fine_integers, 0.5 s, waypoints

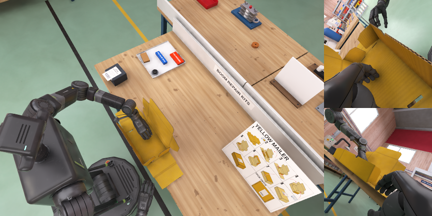R 258 -220 792, 56 59 -58, 40 42 82, 46, tips 15 16 124, 21 77 125, 4 78 126, -12 78 121, -28 81 109. L 403 69 817, 18 -2 -98, 4 100 -1, 78, tips 15 0 124, 21 -93 125, 4 -93 125, -12 -94 122, -28 -95 107. Base. Camera 243 -389 2060, 26 39 -89, 85 -53 1
25756,-22034,79222,9374,23438,12110,4596,1504,1626,12427,2076,7690,12503,367,7754,12554,-1210,7827,12115,-2791,8059,10914,40262,6937,81714,585,29604,-219,7782,1501,-4,12450,2082,-9251,12488,405,-9319,12500,-1239,-9376,12169,-2780,-9481,10713,0,0,0

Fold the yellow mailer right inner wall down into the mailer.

29576,-28004,74172,9050,23414,12478,4664,1495,1597,12418,2072,7641,12503,365,7750,12558,-1208,7830,12112,-2799,8040,10916,39882,7193,79758,679,29716,-192,6255,1814,-839,12552,2281,-9253,12585,370,-9298,12522,-1235,-9369,12167,-2778,-9440,10736,2,-2,-2
